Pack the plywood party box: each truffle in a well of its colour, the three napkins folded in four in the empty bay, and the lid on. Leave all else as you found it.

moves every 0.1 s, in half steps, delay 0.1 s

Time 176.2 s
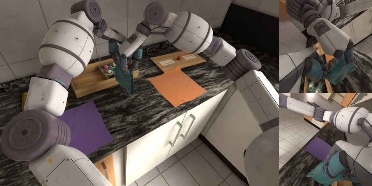C544 R492608396500600500415500447000t523549651i526568653m509555579e617594397 L479608415500600500415500447000t521453654i525434655m509444579e443594301

B538534500
B539535500
B539534499
B536531500
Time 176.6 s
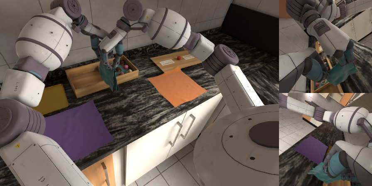C544 R471608404500600500415500447000t523549651i526568653m509555579e597594404 L458609423500600500415500447000t521453654i525434655m509444579e423594309

B532528500
B527524500
B521518500
B513512500
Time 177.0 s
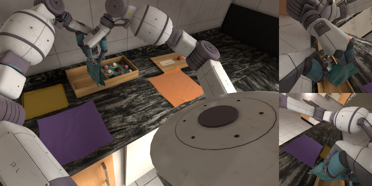C544 R454608410500600500415500447000t523549651i526568653m509555579e579594411 L441609430500600500415500447000t521453654i525434655m509444579e405595315

hold
hold
hold
hold
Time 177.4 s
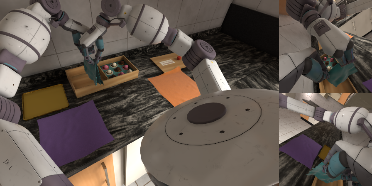C544 R452608411500600500415500447000t523549651i526568653m509555579e575594412 L439609430500600500415500447000t521453654i525434655m509444579e401595317

hold
hold
hold
hold
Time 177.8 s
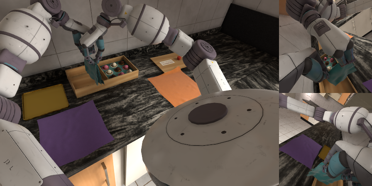C544 R452608411500600500415500447000t523549651i526568653m509555579e575594412 L439609430500600500415500447000t521453654i525434655m509444579e401595317

hold
hold
hold
hold
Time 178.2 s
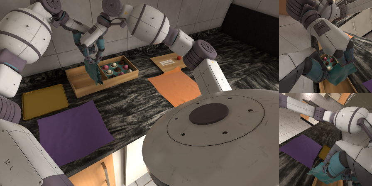C544 R452608411500600500415500447000t523549651i526568653m509555579e575594412 L439609430500600500415500447000t521453654i525434655m509444579e401594317

hold
R490500502 L490500502
R478500504 L478500504
R465500509 L465500509
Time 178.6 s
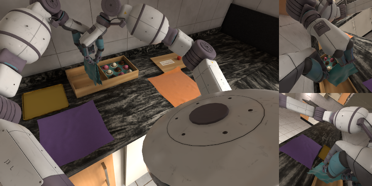C544 R451608411500600500415500447000t523549651i526568653m509555579e574594412 L438609431500600500415500447000t521453654i525434655m509444579e401595317

R455500511 L456500513
R451502512 L454500513
R453500511 L453500511
R453500511 L453500511
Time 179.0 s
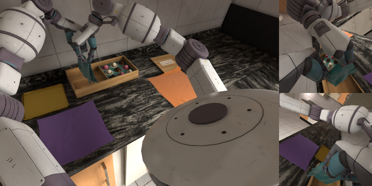C544 R442608414500600499415500447000t523549651i526568653m509555579e565593410 L429609433500600500415500447000t521453654i525434655m509444579e402594319

R453500511 L453500511500498502500
R453500511 L454500513
R453500511502498500500 L454500513
R455502511 L455502511
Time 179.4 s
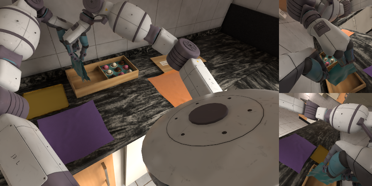C544 R432608416500600499415500447000t523549651i526568653m509555579e554592407 L419609436500600500416500446000t521453654i525434655m509444579e405594321

R457506511 L459506510
R469516508500500502500 L469516508e509494506
R480530504 L480530504
R490540502 L490540500
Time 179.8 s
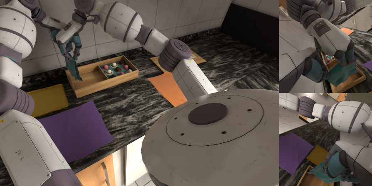C544 R424611418500600499416500446000t523549651i526568653m509555579e544591404 L411611438500600501416500446000t521453654i525434655m509444579e408592325

R496546499 L496546501
R498542498 L496542499
R498536498 L500536498
R500526500 L500526498
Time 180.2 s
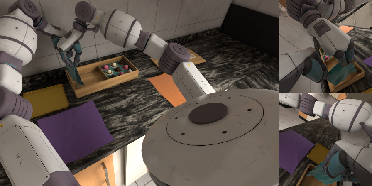C544 R423620418500600500416500446000t523549651i526568653m509555579e545596405 L410620438499600500416500446000t521453654i525434655m509444579e405597323

R500518500 L500518500
R500508500 L500510500
R500504498
hold
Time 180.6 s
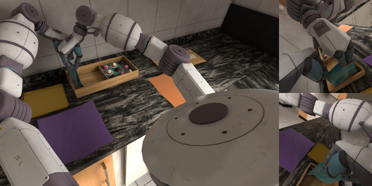C544 R422623418500600500416500446000t523549651i526568653m509555579e545599406 L410624438500600500416500446000t521453654i525434655m509444579e404600322

hold
hold
hold
hold
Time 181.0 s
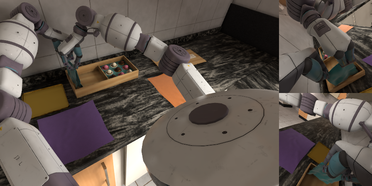C544 R422623418500600500416500446000t523549651i526568653m509555579e545599406 L410624437500600501416500446000t521453654i525434655m509444579e404600322

hold
hold
hold
hold
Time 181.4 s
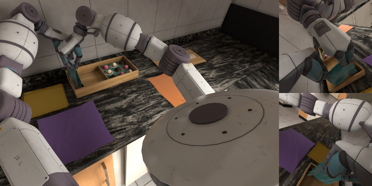C544 R422623418500600500416500446000t523549651i526568653m509555579e546599406 L410624437500600501416500446000t521453654i525434655m509444579e404600322

hold
hold
hold
hold
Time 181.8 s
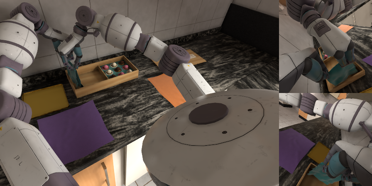C544 R422623418500600500416500446000t523549651i526568653m509555579e545599406 L410624437500600501416500446000t521453654i525434655m509444579e404600322

hold
hold
hold
hold
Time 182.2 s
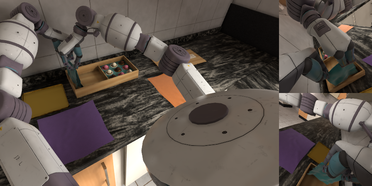C544 R422623418500600500416500446000t523549651i526568653m509555579e545599406 L410624437500600501416500446000t521453654i525434655m509444579e404600322

R498506502 L498508502
R497514505 L497514505
R502522508 L500522508
R509524513 L507524513
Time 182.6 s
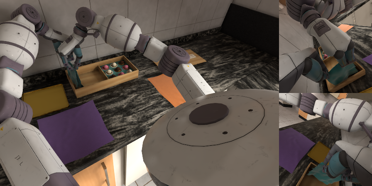C544 R422625418500600500416500446000t523549651i526568653m509555579e545599406 L409625438500600501416500446000t521453654i525434655m509444579e404601322

R518522517 L517522515e505504507
R524520516 L525520515
R525520515 L525520515
R523524514 L524524516
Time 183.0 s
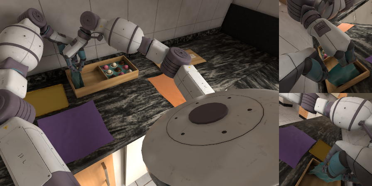C544 R426630422500600500416500446000t523549651i526568653m509555579e548602407 L413630441499600500416500446000t521453654i525434655m509444579e405602324

R521526514 L521526514
R521526514 L519526515
R521526514 L519526513
R521526512 L521526512
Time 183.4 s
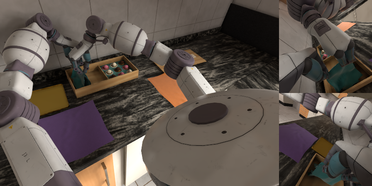C544 R431635425500600500416500446000t523549651i526568653m509555579e554606409 L417636444500600500416500446000t521453654i525434655m509444579e407605326

R521526512 L521526514
R519526513 L521526514
R519526513 L521526514
R521526514 L521526512e505508507
